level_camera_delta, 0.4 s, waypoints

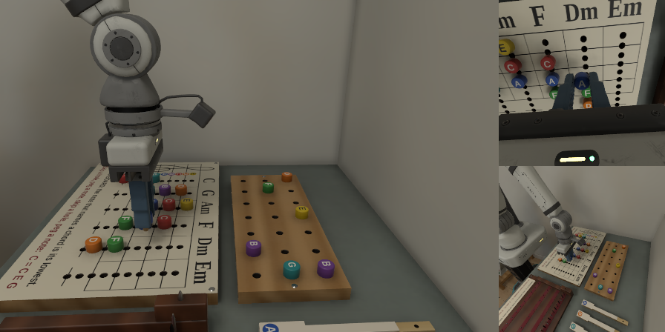R -141 253 450, 0 100 0, 7 0 -100, 21. Camera 305, 1 37 93, 100 -2 0

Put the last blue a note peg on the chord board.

R488521493500500501491
